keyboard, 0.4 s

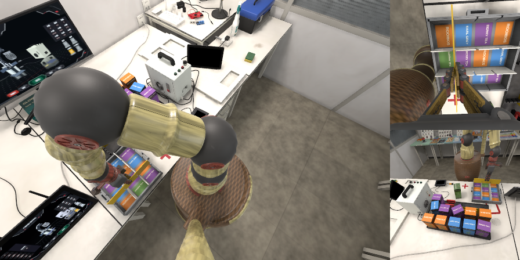R -337 826 126, 2 100 2, -79 0 61, 2. Base. Camera 955, 0 89 45, 100 0 0

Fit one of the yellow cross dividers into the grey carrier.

> d1 f15 x2
